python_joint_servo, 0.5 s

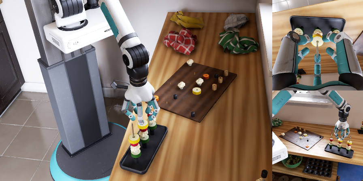R joints 7 43 88 0 49 -74, 658 -70 994, 0 0 -100, 39 92 0, 49, tips 0 -33 147, 31 -10 146, 19 26 147, -19 26 147, -31 -10 146. Torso joints 780. Base. Camera 1431 -606 1797, -67 45 -59, 61 79 -8
arm.servo_j([0.119, 0.742, 1.541, 0.002, 0.853, -1.286])
arm.gripper.move(0.049)
arm.move_thumb(0.000, -0.033, 0.147)
arm.move_index(0.031, -0.010, 0.146)
arm.move_middle(0.019, 0.026, 0.147)
arm.move_ring(-0.019, 0.026, 0.147)
arm.move_little(-0.031, -0.010, 0.146)
torso.move(0.780)
base.move(0.000, 0.000, 0.000)

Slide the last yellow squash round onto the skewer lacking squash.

arm.servo_j([0.074, 0.591, 1.546, 0.002, 1.005, -1.184])
arm.move_thumb(0.000, -0.033, 0.146)
arm.move_middle(0.020, 0.026, 0.147)
arm.move_ring(-0.020, 0.026, 0.147)
